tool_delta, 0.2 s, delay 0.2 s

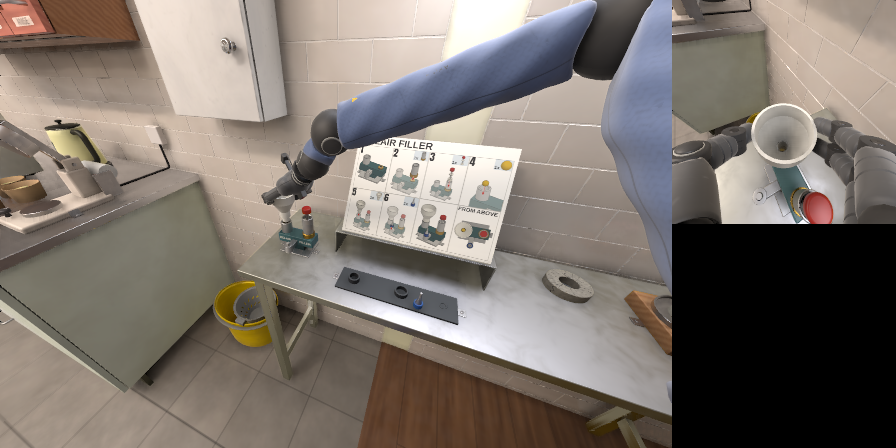R -178 358 683, -47 65 60, 78 0 62, 72, tips 0 -48 176, 15 46 178, -15 47 178. Camera 564, 0 57 82, 100 0 0

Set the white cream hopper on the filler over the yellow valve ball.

R494500504500500500485t500517497i500486498m500486498
